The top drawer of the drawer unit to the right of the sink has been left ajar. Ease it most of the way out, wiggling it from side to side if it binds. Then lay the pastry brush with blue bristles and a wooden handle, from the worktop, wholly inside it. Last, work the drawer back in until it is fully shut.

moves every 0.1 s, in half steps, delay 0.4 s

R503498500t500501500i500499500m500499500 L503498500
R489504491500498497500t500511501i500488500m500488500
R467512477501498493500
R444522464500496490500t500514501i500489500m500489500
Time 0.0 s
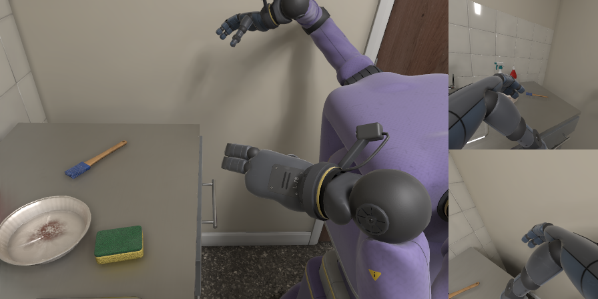C535 R507566482428564475468502595083t517489604i526592607m507592607e582564531 L518574344496563578598520490083t517511604i526408607m507408607e564620282

R428528459501492488500t500513500i500489500m500489500
R420532460503490487500t500505501i500497500m500499500e444484459
R416534465504488488500t501517499i500488499m500493500e445488457
R414534471506486489500t500503500i500495500e445496457
R412536480506484489500e446504458
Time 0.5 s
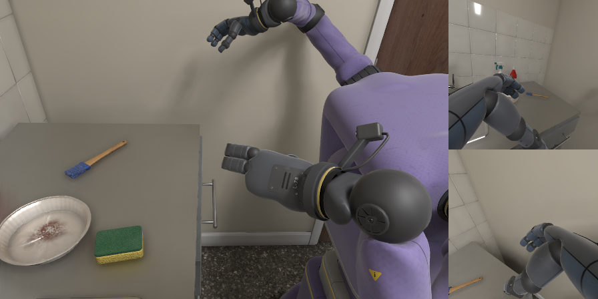C535 R497570476433569473466504594061t517503606i526579607m507579607e576562527 L518574344496563578598519490083t517511604i526408607m507408607e564620282

R411538484506480489500e450512461
R411540491506478492500e451518462
R412542495508478496500e453524463
R413544498507476498500e454530464
R416550500506476502500e454534464
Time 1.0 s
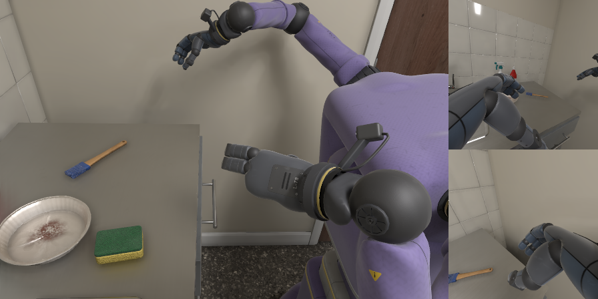C535 R473581468446578468455504589043t517512606i526570607m507570607e561559515 L518574344496563578598519490083t517511604i526408607m507408607e564620282

R419554500505474504500e460540466
R426560498504474508500e461546469
R430566496501476511500e462554468
R437572489499476514500e465556467
R446576481498478516500
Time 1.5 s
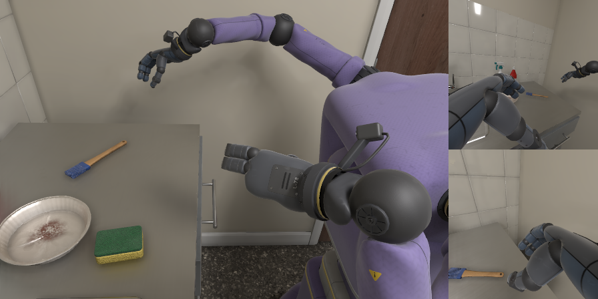C535 R449594466456582463436501577044t517511606i526570607m507570607e549566505 L518574344496563578598519490083t517511604i526408607m507408607e564620282

R457578474496482518500
R467574467495486519500
R477564467494490518500
R485552471495494514500
R493534479495498509500
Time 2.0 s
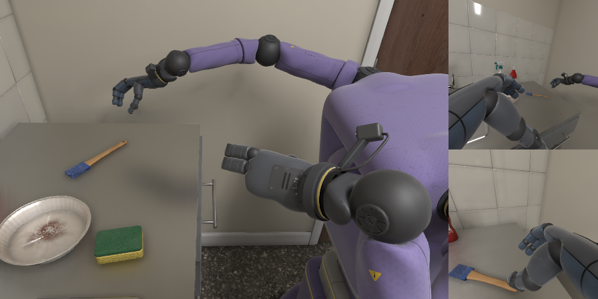C535 R430615462457577454421493561044t517511606i526570607m507570607e540580497 L518574344496563578598519490083t517511604i526408607m507408607e564620282

R502512491
hold
R504496501
hold
hold
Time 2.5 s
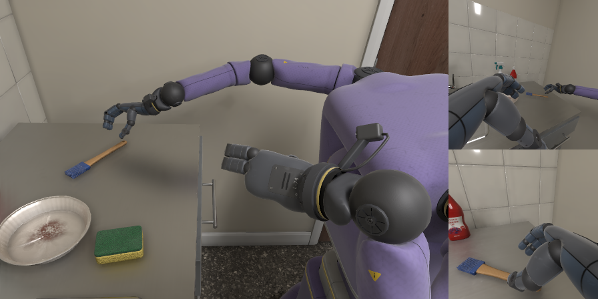C535 R424629455451570447418485556044t517511606i526570607m507570607e536593491 L518574344496563578598519490083t517511604i526408607m507408607e564620282

hold
hold
R507494501
R509494502
hold
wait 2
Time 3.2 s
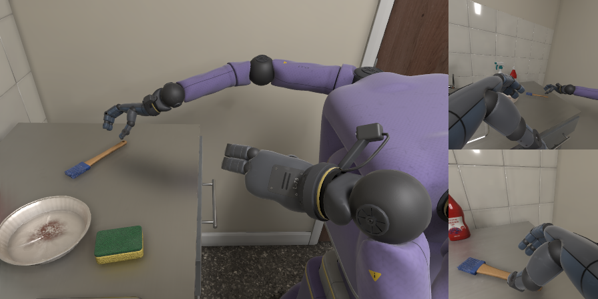C535 R424629455451570447419485556044t517511606i526570607m507570607e536593491 L518574344496563578598519490083t517511604i526408607m507408607e564620282

R496516495500498500500
R490536490
R490542490
R496536495e491522470
R503528500e496514479
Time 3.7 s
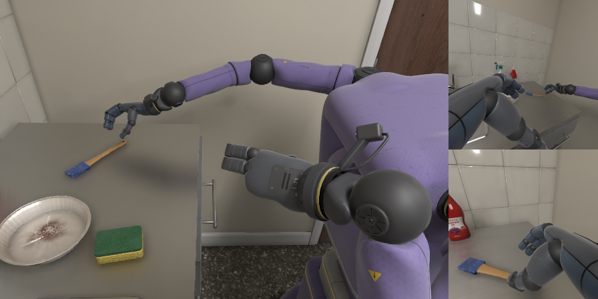C535 R425629455451569447418485556044t517511606i526570607m507570607e536593492 L518574344496563578598519490083t517511604i526408607m507408607e564620282

R504518501
R506514499
R507514498500498500500
R506506499
hold
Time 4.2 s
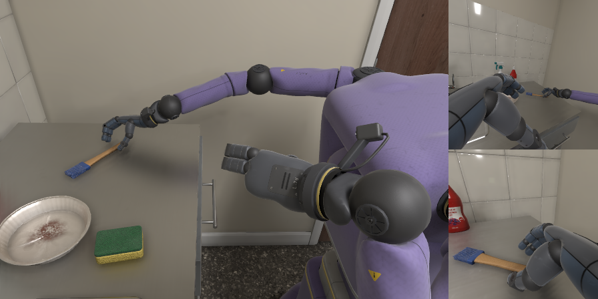C535 R422639453452570447418485555044t517511606i526570607m507570607e534599485 L518574344496563578598519489083t517511604i526408607m507408607e564620282

hold
Rt499503500i500495500m500495500
hold
R504498501t499504500i500495500m500495500
R504496501t498504500i500495500m500495500
Rt498504500i500494500m500494500
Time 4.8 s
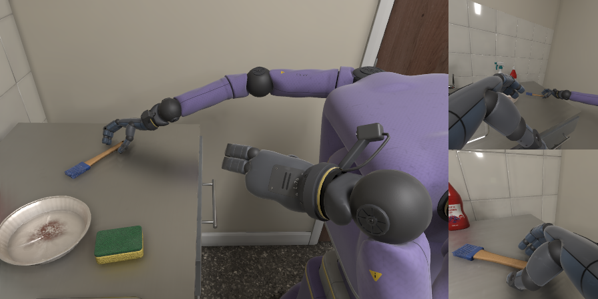C535 R422641453452569446417485555044t518511606i526570607m507570607e534600484 L518574344496563578598520490083t517511604i526408607m507408607e564620282

Rt499504500i500494500m500494500
Rt499505500i500494500m500494500
Rt499505500i500494500m500494500
Rt499505500i500494500m500494500
Rt500506500i500494500m500494500
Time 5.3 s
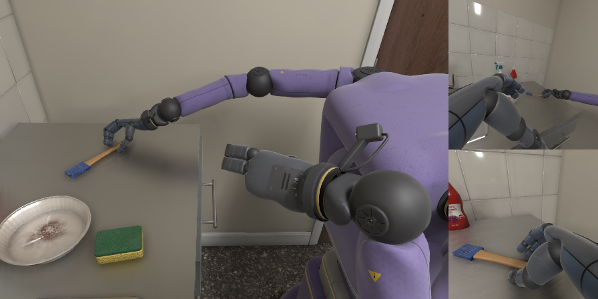C535 R422641453452570446417485554032t518515606i526562607m507562607e534600484 L518574344496563578598519490083t517511604i526408607m507408607e564620282

Rt500506500i500494500m500494500
R508500499500502500500t500506500i500494500m500494500
R524502498500508500500i500494499
R541502496500514497500m500498499e512494540
R554504499500518497500t500506498i500496498m500497498e516496548
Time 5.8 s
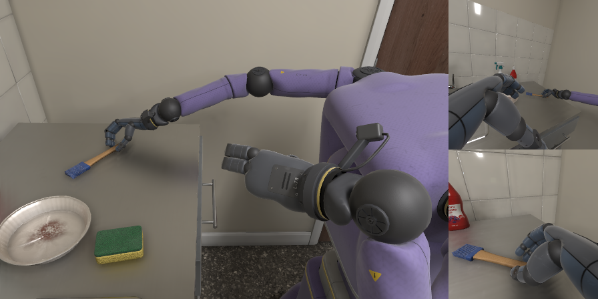C535 R422641453452570446417485554016t517522606i526553607m507553607e534600484 L518574344496563578598520490083t517511604i526408607m507408607e564620282

R567504499500524500500t500510497i500493497m500496498e520502549
R578502497500530500500t500513496i500491496m500495498e520504543
R582502498500532500500i500492496e517504534
R582502498500532500500i500491496m500495498e511504521
R581500497500532500500e507504511
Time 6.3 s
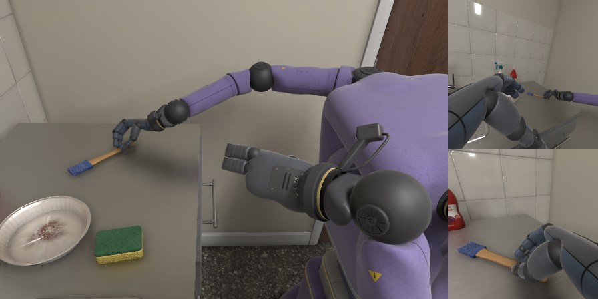C535 R429641453448570451423485562008t517526606i526549607m507549607e536599492 L518574344496563578598520490083t517511604i526408607m507408607e564620282

R581500497501532498500e504504505
R580500499501532498500e500506500
R575500498500530500500e498506496
R571500497498528499500e494506488
R562500498500526497500
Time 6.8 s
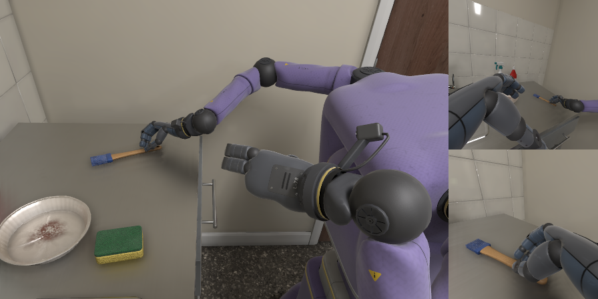C535 R449641453435569468444485581003t519529605i526548606m507548606e541599501 L518574344496563578598519489083t517511604i526408607m507408607e564620282

R548500500501520498500
R531500499500512500500
R516500499500506500500
hold
hold
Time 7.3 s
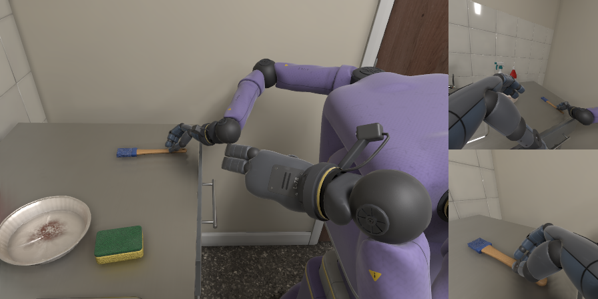C535 R468641452429569486468485593003t519529606i526547606m507547606e541600501 L518574344496563578598519489083t517511604i526408607m507408607e564620282

R503498500t498509497i500494497m500498499
R503496500t499503499i500498499m500499500
R503492500t500499500i500501500m500501500
R503488500t500497500i500503500m500503500
R502478501t500495500i500505500m500505500
R502474501t499485500i500517500m500515500
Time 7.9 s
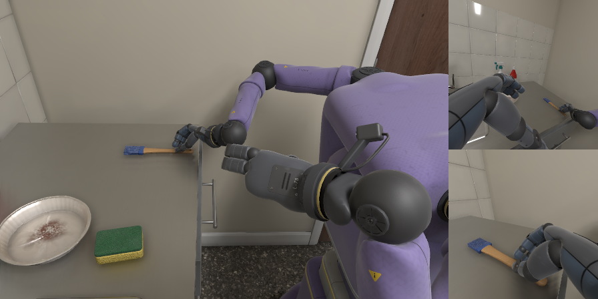C535 R471641452428569491473485595003t519529606i526547606m507547606e540601500 L518574344496563578598519490083t517511604i526408607m507408607e564620282

R502482501t499488500i500516500m500516500
Rt499492500
Rt499497500
hold
hold
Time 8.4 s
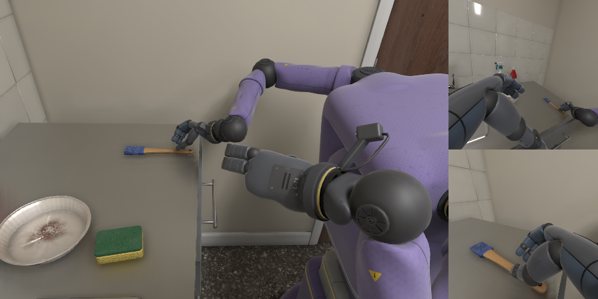C535 R472637452429569491473485595023t518519606i526558607m507558607e540600500 L518574344496563578598520490083t517511604i526408607m507408607e564620282

hold
hold
R500498500
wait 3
R503492500e503510500 L504492501
R503478500e512532501 L504480501e513476490
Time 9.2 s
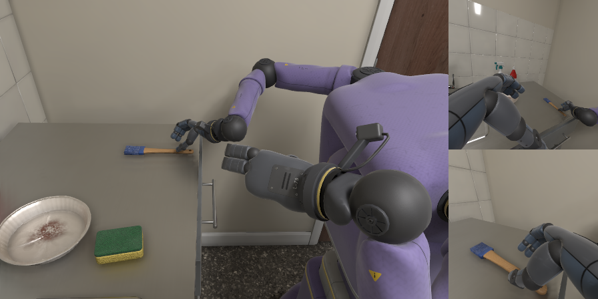C535 R471637452429569491473485595037t517514606i526566606m507566606e540599500 L518574344496563578598519490083t517511604i526408607m507408607e564620282

R504462501e521544499 L506464502e521456483
R504452501e526540492 L507452501499500502500e521446486
R502444501500500503500e527532485 L504444501e515440491
R502448501e525520481 L502448501e512444494
R502456501e522508482 L502458501e512454497
R500458500e520504478 L500460500e514458498
